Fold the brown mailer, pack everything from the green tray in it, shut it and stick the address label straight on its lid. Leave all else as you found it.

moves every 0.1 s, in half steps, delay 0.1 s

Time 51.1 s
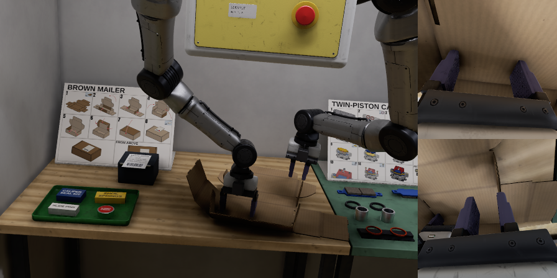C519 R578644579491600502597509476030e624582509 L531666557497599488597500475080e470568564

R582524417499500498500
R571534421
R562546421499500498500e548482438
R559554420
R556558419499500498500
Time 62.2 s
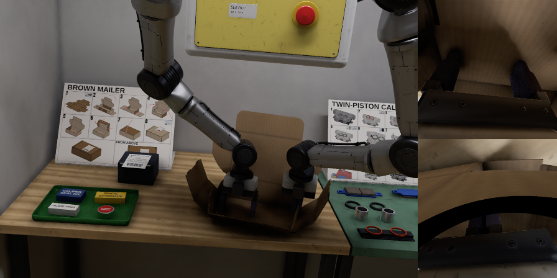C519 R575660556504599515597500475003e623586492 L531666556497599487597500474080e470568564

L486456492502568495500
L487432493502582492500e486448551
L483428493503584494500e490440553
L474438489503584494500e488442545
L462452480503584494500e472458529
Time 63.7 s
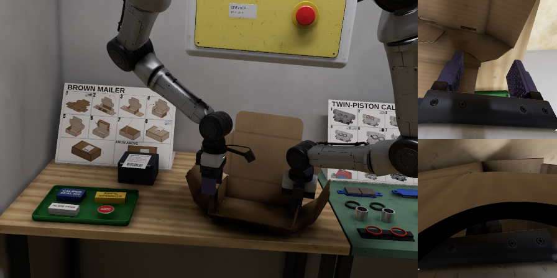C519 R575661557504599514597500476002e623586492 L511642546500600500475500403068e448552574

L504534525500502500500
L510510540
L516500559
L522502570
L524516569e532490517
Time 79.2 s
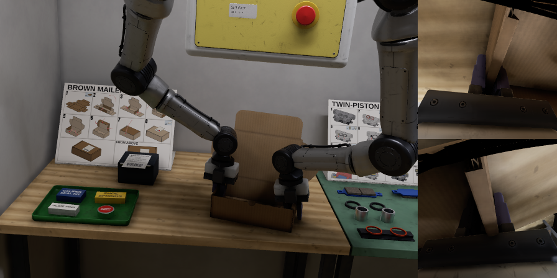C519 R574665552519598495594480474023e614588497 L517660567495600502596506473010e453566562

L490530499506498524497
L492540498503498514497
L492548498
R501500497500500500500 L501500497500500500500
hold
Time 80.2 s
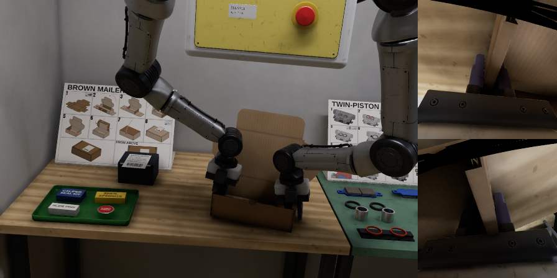C519 R574665552519598495595481474023e615588497 L517660567487599504596513474013e455567562

hold
hold
hold
L497502499501500502500
R502500499500500500507 L497498499
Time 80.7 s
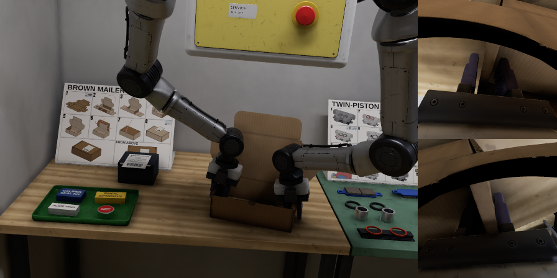C519 R573665552519598495595480474023e614588497 L517660567486599504595515473028e456567562

R500464496502500508500 L499460494499500494500
R499420494504500516500 L498418492495500487534e447462520
R499396494506498519500 L488402491494506485500e433450523
R501396493507496521510 L473408492494512485500e427448517
R509418491508478519500 L439442492495528491500e420448507
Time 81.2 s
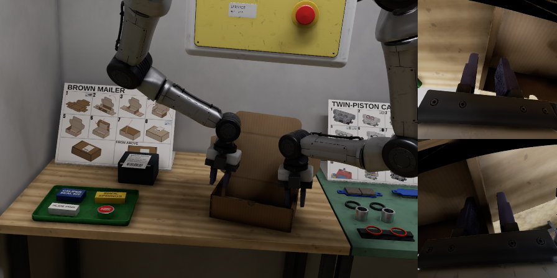C519 R573651551510600498596490474030e622586493 L516646566493600502596507472034e447561565

R518442490509456516500 L407480496498544496500e417448497
R524464494511444512500 L391500500497552499500e417448490
R526480493513440511500 L389504501497552499500e423448487
R523488492512440509500 L389506501498552501500e428448485
R526490493513440507500 L388506499498552501500e433446482
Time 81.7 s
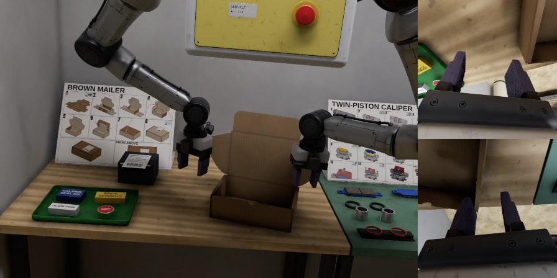C519 R577636549494600507599505512040e639578490 L493638565498600501579502438062e426547565

R524492494513442507500 L389504501498552501500
R524492494512442509500 L391504500498552501500
R524492494512440509500 L391504500498552501500
R526492493513440507500 L391504500500552500500
R525492491513442507500 L391508500500548500500e450464459
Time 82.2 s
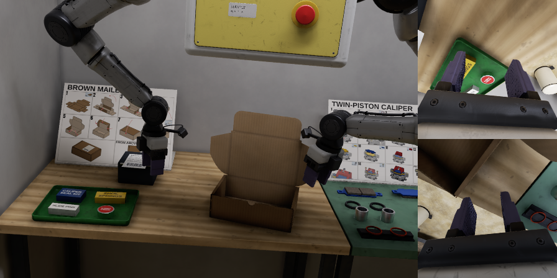C519 R584634547481598512577507564040e653567491 L463639565498600500540501408062e409533558

R524492489511442508500 L391514500498542501500e455478451
R525492491511440508500 L394528498498532501500e468492458
R524492494513444507500 L404536500500520500500e482496476
R516494496509464504500 L438526499
R507498496504486503500 L478510501
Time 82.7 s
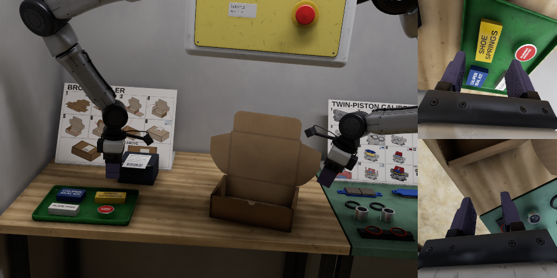C519 R590631545469595510533501594040e664556493 L435645565498600500508500400062e399527548

L498502501
hold
hold
R498500501
L503500501
R498500501
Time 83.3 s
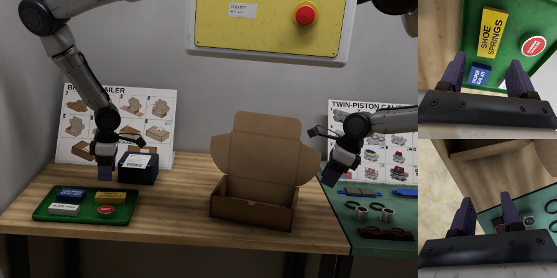C519 R591631544468594509527500596040e665555493 L432646565498600500507501400062e399527548

L503500501
hold
hold
hold
L501538497500502500496
L500574496
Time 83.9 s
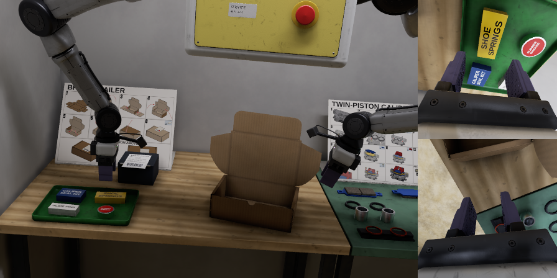C519 R591631544468594509527500596040e665555494 L432647565498600501507501400062e399527548

L502580495
L499562498
L498534501
hold
hold
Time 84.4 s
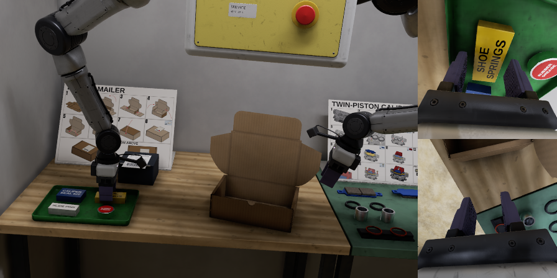C519 R591631544468594509527500596040e665555494 L433662565498600500506500400058e407540551

L498500501500500500479
hold
hold
hold
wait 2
L502456499
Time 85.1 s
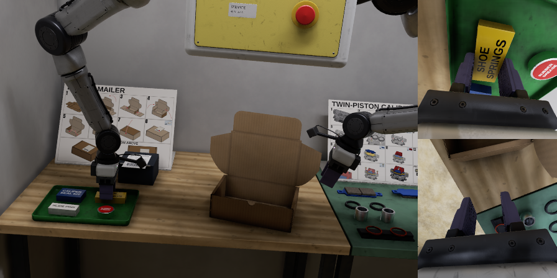C519 R591631544468594509527500596040e665555494 L432662565498600500506501400039e407540551

L509414500500496500500
L524400503501486502500
L549414503500476500500e475456491
R502498499 L578444501500464500500e498488505
L596470505500452500500e518518517
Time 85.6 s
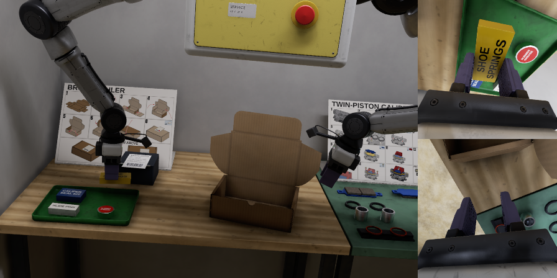C519 R591631544468594509527500596040e665555494 L438644565498600501516501401039e399528548

L608490503502448499500e534540525
L608500503502446499500e542548527
L607502504502446499500e549552528
L607502504502446499500e553552526
L607502504502446499500
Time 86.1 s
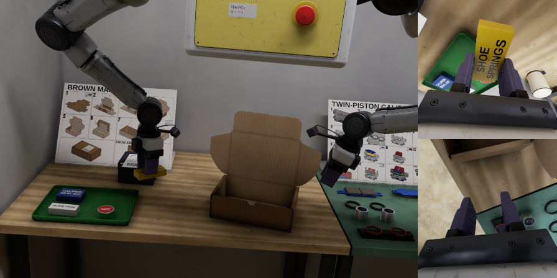C519 R591631544468594509527500596040e665555494 L465640566498600501559502419039e408538554

L607502504500446500500
L605502505500446500500
L607502504502448499500
L606502499502456499500e575548516
L606502497502466499500e579544516
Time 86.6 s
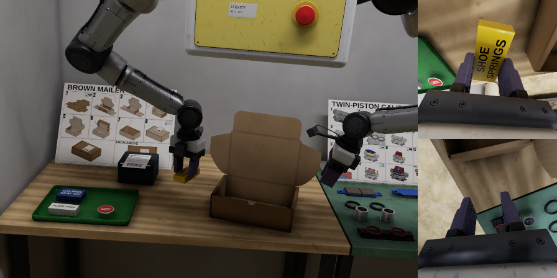C519 R591631544468594509527500596040e665555494 L494641567497600500590503457039e425553559

L605500496502478499500e581542515
L605502488e586540512
R500500500 L606502486499498498500e590534510
L606502486e592530507
L603504485e595526503
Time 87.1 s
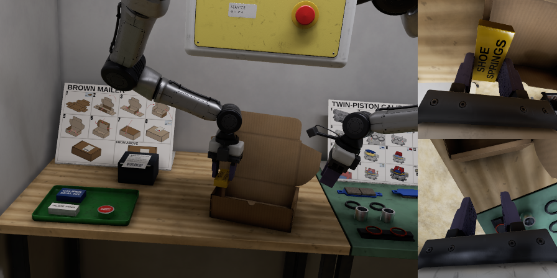C519 R591631544468594509527500596040e665555494 L522642564498600500597502474039e448564562

L603504485e598522499
L606502486e600520496
L602506488e600516491
L595524490e597516482
L579540494e589514475
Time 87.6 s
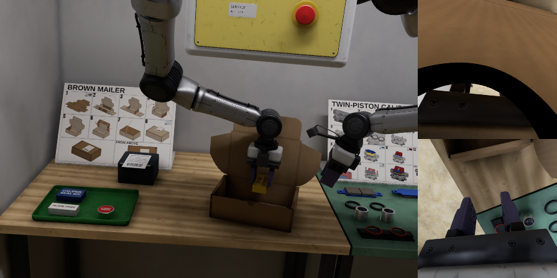C519 R591631544468594509527500596040e664555494 L550643561498600500597502474039e474570562

L544530497e554510482
L513510500
hold
L498500501
L500508500
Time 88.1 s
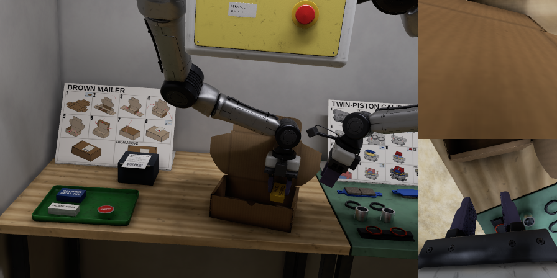C519 R590631544468594509527500596040e664555494 L561649560498600500597502474039e486572558

L496542502
L492578502
L494580501
L496558502500500500508
L499530503
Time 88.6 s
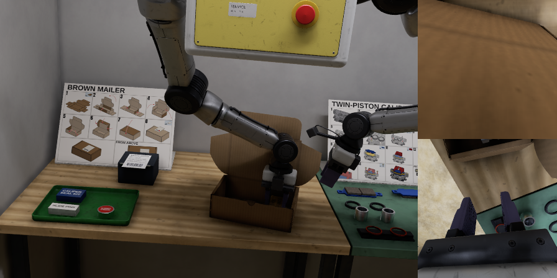C519 R591631544468594509527500596040e664555494 L560662560498600500597502474039e490575553

hold
hold
hold
hold
hold
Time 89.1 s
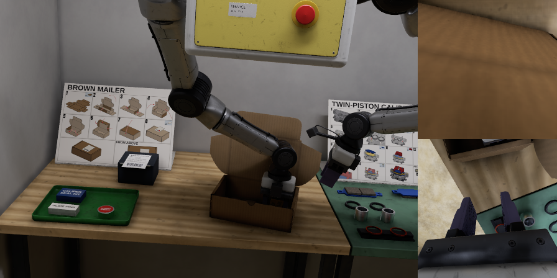C519 R591631544468594509527500596040e664555494 L560666560498600500597502474047e492576551

hold
hold
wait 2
L498500501
hold
hold
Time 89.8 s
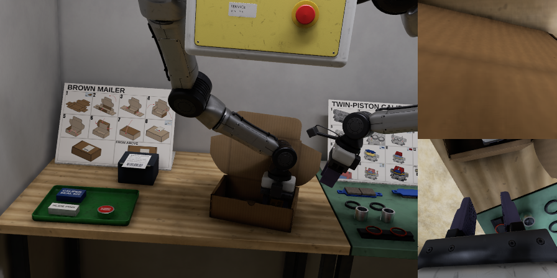C519 R591631544468594509527500596040e664555494 L560665560498600500597502474047e492576551

hold
L501454497e478488526
L498408496e457478546
L490390499e449474548
L475402495e444476539
L442434497e425482529
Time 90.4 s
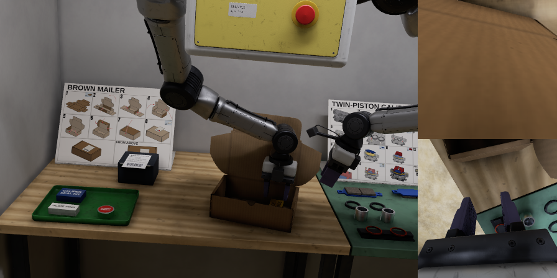C519 R591631544468594509527500596040e664555494 L559650560498600500597502474047e485572558

L408468502e405486518
L390492503e396486509
L387498502
L388500504
L388500504
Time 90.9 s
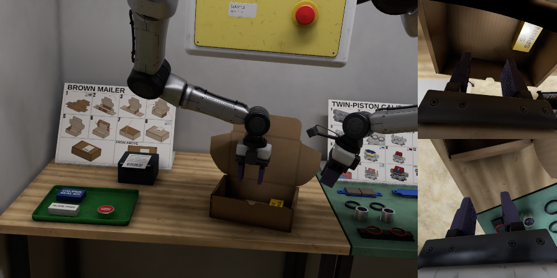C519 R591631544468594509527500596040e664555494 L536641560498600500597502474047e460567563

L390502503e404470491
L390500503501500502540e407466489
L391500500501498502540e408464482
L390500494500498500540e411462473
L390500489500496500540e412460468
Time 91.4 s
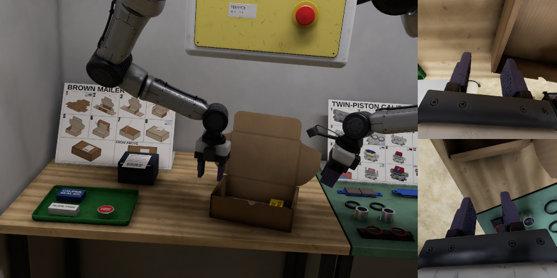C519 R591631544468594509527500596040e665555494 L507641561498600501597502475047e434559559

L389500485500494500540e416458463
L392498481500494500539
L393498479500494500500
L393498479500494500500
L392500477500492500500
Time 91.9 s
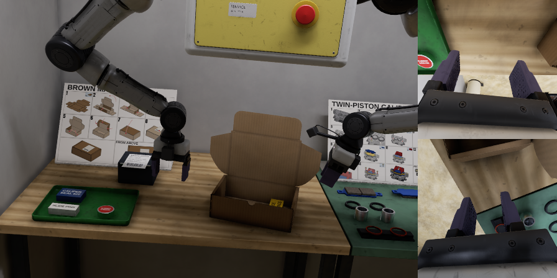C519 R591631544468594509527500596040e664555494 L477640557498600501598502479082e411548549

L393498479500492500500
L392498477500494500500e447442461
L393498479500494500500
L393498479500492500500
L392498477500492500500
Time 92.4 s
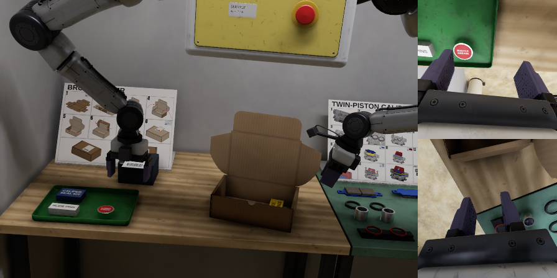C519 R591631544468594509527500596040e665555494 L448640551498600501599502485094e396533537

L391500475500492500500
L392504477501494502500
L395510478499494503500
L398524480
L406534483500498500500
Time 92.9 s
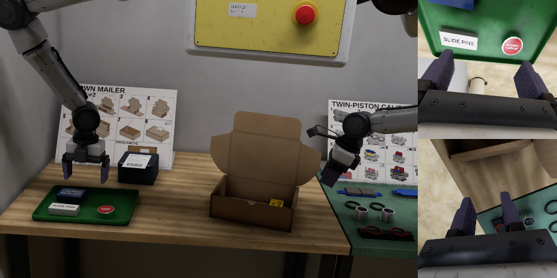C519 R591631544468594509527500596040e665555494 L419641545498600500600502492094e388522527

L441524489
hold
hold
hold
hold
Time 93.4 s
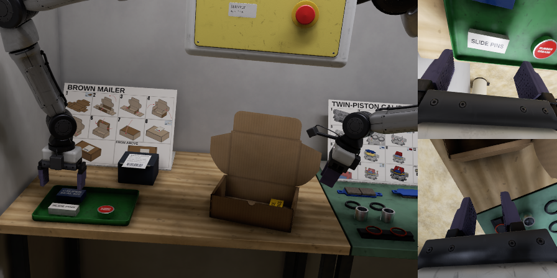C519 R591631544468594509527500596040e665555494 L406645542498600500600502493094e387521526

hold
L499538498
L497574499e528562526
L502580499
L499562503
